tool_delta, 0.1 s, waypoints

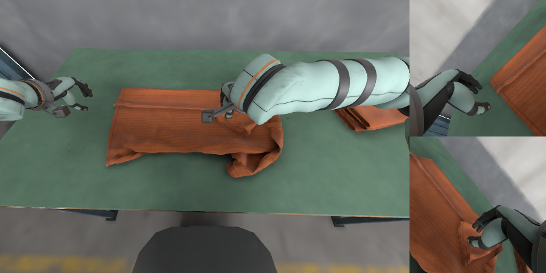R 56 317 273, -2 100 8, -9 -8 99, 19, tips 12 24 104, 18 55 105, 3 56 105. L -353 339 332, 0 97 26, 0 26 -97, 32, tips 12 -17 104, 18 -62 105, 3 -62 105. Base. Head 0 45. Camera 467, 0 85 52, 100 0 0

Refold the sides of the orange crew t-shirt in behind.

R502492495499500500501t500500500i500500500m500500500 L499507494501500500499t500500500i500501500m500501500 B405510501 E500500
